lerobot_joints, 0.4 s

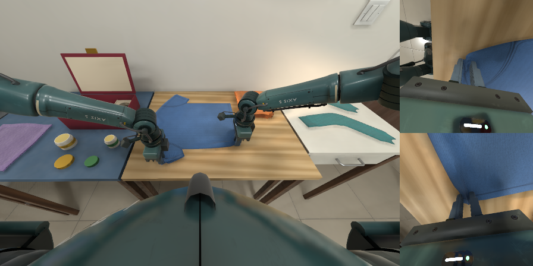R joints 101 31 -127 95 -83 59 -30, 472 -165 814, 1 -1 -100, 100 -1 1, 16. L joints 100 37 -125 115 -95 60 -13, 384 156 814, 1 0 -100, 100 0 1, 17. Torso joints 362. Base. Head 0 49. Camera 107 0 1287, 66 0 -75, 0 -100 0
{"right_j1.pos": 100.8, "right_j2.pos": 30.7, "right_j3.pos": -126.8, "right_j4.pos": 95.0, "right_j5.pos": -82.8, "right_j6.pos": 58.7, "right_j7.pos": -29.8, "right_grip.pos": 15, "left_j1.pos": 100.4, "left_j2.pos": 37.4, "left_j3.pos": -125.4, "left_j4.pos": 115.4, "left_j5.pos": -95.3, "left_j6.pos": 60.2, "left_j7.pos": -12.9, "left_grip.pos": 16, "t1.pos": 362.3, "forward.pos": 0.0, "left.pos": 0.0, "turn_left.pos": 0.0, "pan.pos": 0.1, "tilt.pos": 48.8}

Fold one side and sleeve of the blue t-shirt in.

{"right_j1.pos": 100.1, "right_j2.pos": 30.2, "right_j3.pos": -126.4, "right_j4.pos": 93.3, "right_j5.pos": -82.0, "right_j6.pos": 59.1, "right_j7.pos": -31.4, "right_grip.pos": 6, "left_j1.pos": 100.0, "left_j2.pos": 37.2, "left_j3.pos": -125.2, "left_j4.pos": 113.8, "left_j5.pos": -94.3, "left_j6.pos": 60.1, "left_j7.pos": -14.6, "left_grip.pos": 6, "t1.pos": 362.0, "forward.pos": 0.0, "left.pos": 0.0, "turn_left.pos": 0.0, "pan.pos": 0.1, "tilt.pos": 48.8}
